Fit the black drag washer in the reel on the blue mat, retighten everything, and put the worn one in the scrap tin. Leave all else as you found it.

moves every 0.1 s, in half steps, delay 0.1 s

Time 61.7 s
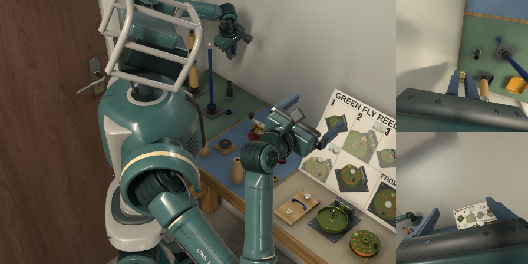C541 R563699490567507573572514432110e518757409 L524789690509596527423523441013e451714653

L557472415495526512500
L559490407495532514500
L542508396495536514500
L516520393495538514500
L484534397495536512500
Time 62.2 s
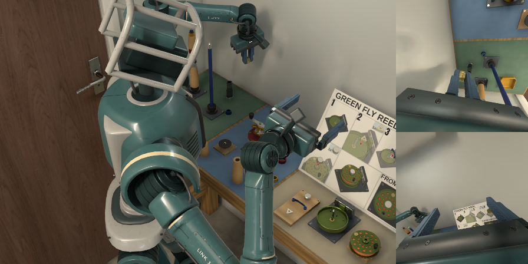C541 R563699490567507573572514432110e518757409 L537782666504597523409513461013e460723655

L457546403495534512500
L443552411495530510500
L440550419495526510500
L450542433496522508500
L465530452496516506500
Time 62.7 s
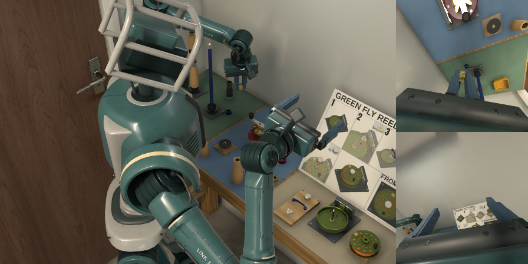C541 R563699490567507573572514432110e518757409 L527794641501598519401503490013e458721655

L481514477
L494504492498502502500
L500500500
hold
hold
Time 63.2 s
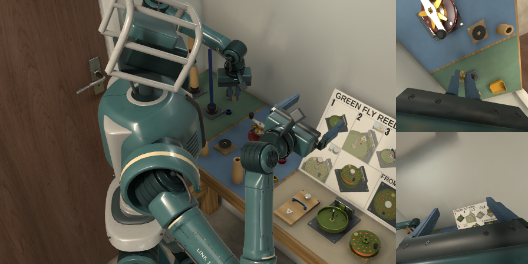C541 R563699490567507573572514432110e518757409 L522798634499599517400500498013e458720655

L502500500
L504500500500502500500 B500499502
L506500498 B500499504
L508500498 B500498505
L512500499500502498500 B500498506
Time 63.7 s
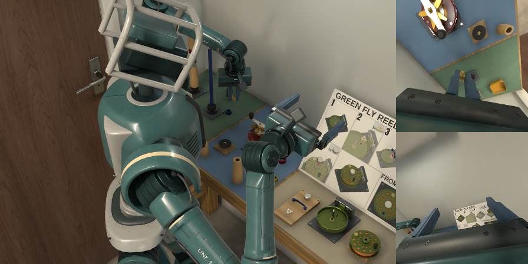C541 R563699491567507574573514433110e519757409 L522798634499599517400500498013e458720655

L514500497500504500500 B500497508
L514500497500504500500 B500497510
L516500497500504500500 B500497511
L520500497500506500500 B500497512
L522500495500506500500 B500496513
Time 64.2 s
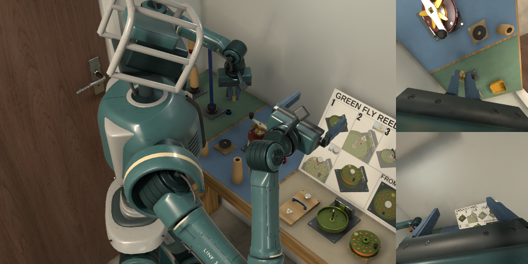C541 R564699493564507576575514435110e523757409 L522798634500599517400500498013e456724654

L522500495500506500500 B500495514
L524500495502506500500 B500495515
L526500495502506500500 B500495516
L528502494500508500500 B499494518
L530500494500508500500 B499494519
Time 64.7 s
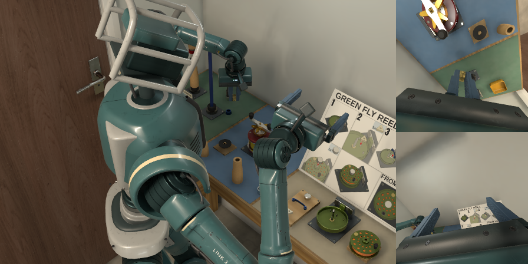C541 R566699497560507580578514440110e529757411 L523798635499598518400500498013e454731652

L530500494500508500500 B500494520
L532500494500508500500 B500493521
L534502494500508500500 B500493521
L535500492500508498500 B500493522
L535500492500510498500e530520498 B500493522
